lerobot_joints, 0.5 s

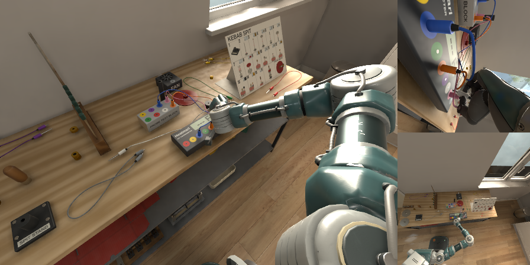R joints 91 67 -123 107 10 -68 48, 552 -438 73, 13 -80 -59, 99 16 0, 1, tips 17 34 106, 19 57 108, 6 45 63, -10 43 56, -22 42 51. Torso joints 637. Base. Camera 120 -44 595, 56 -33 -76, -51 -86 0
{"j1.pos": 90.9, "j2.pos": 67.4, "j3.pos": -123.1, "j4.pos": 106.6, "j5.pos": 10.2, "j6.pos": -67.8, "j7.pos": 47.8, "grip.pos": 1, "thumb_x.pos": 17.4, "thumb_y.pos": 34.5, "thumb_z.pos": 105.7, "index_x.pos": 18.5, "index_y.pos": 56.6, "index_z.pos": 107.6, "middle_x.pos": 6.3, "middle_y.pos": 44.5, "middle_z.pos": 63.1, "ring_x.pos": -10.3, "ring_y.pos": 42.7, "ring_z.pos": 56.2, "little_x.pos": -21.9, "little_y.pos": 41.6, "little_z.pos": 51.1, "t1.pos": 636.8, "forward.pos": 0.0, "left.pos": 0.0, "turn_left.pos": 0.0}

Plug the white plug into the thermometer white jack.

{"j1.pos": 89.6, "j2.pos": 66.4, "j3.pos": -123.1, "j4.pos": 106.2, "j5.pos": 9.4, "j6.pos": -68.4, "j7.pos": 49.2, "grip.pos": 0, "thumb_x.pos": 18.3, "thumb_y.pos": 40.5, "thumb_z.pos": 102.7, "index_x.pos": 19.7, "index_y.pos": 48.8, "index_z.pos": 103.6, "middle_x.pos": 6.3, "middle_y.pos": 44.6, "middle_z.pos": 63.1, "ring_x.pos": -10.6, "ring_y.pos": 42.2, "ring_z.pos": 55.8, "little_x.pos": -21.2, "little_y.pos": 40.7, "little_z.pos": 51.8, "t1.pos": 636.8, "forward.pos": 0.1, "left.pos": 0.0, "turn_left.pos": 0.0}
